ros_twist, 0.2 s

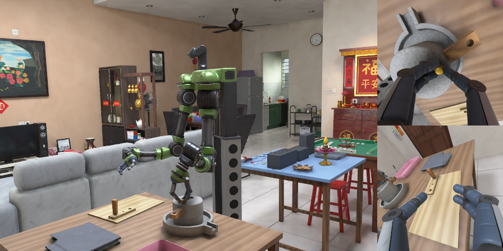R 563 5 988, 44 81 -37, 74 -57 -36, 50, tips 0 -34 146, 12 33 147, -12 33 147. L 365 595 964, -5 -2 -100, 100 7 -5, 6, tips 0 13 144, 12 -10 146, -12 -11 146. Base. Camera 776 2094 1502, -29 -95 -12, -96 29 -3

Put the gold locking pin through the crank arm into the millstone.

right_twist: {linear: {x: 0.000, y: 0.000, z: 0.000}, angular: {x: 0.00, y: 0.00, z: 0.00}}
right_gripper: {position: 0.050}
right_thumb: {thumb_x: 0.000, thumb_y: 0.000, thumb_z: 0.000}
right_index: {index_x: 0.000, index_y: 0.000, index_z: 0.000}
right_middle: {middle_x: 0.000, middle_y: 0.000, middle_z: 0.000}
left_twist: {linear: {x: 0.000, y: -0.001, z: -0.009}, angular: {x: 0.00, y: 0.00, z: 0.00}}
left_gripper: {position: 0.000}
left_thumb: {thumb_x: 0.000, thumb_y: 0.000, thumb_z: 0.000}
left_index: {index_x: 0.000, index_y: 0.000, index_z: 0.000}
left_middle: {middle_x: 0.000, middle_y: 0.000, middle_z: 0.000}
cmd_vel: {linear: {x: 0.000, y: 0.000}, angular: {z: 0.00}}
